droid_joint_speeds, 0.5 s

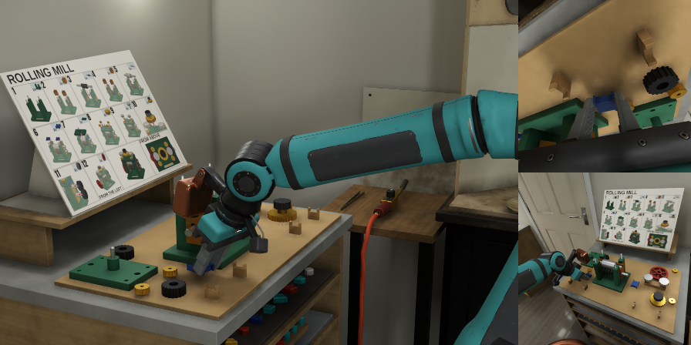R joints 1 -26 133 -13 46 26, 483 -46 39, 47 -18 -86, 35 94 0, 31. Camera -54 1172 576, 33 -91 -27, -94 -34 0

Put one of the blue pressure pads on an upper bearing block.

[0.22, 0.00, -0.42, 0.36, 0.36, -0.70, 1.00]
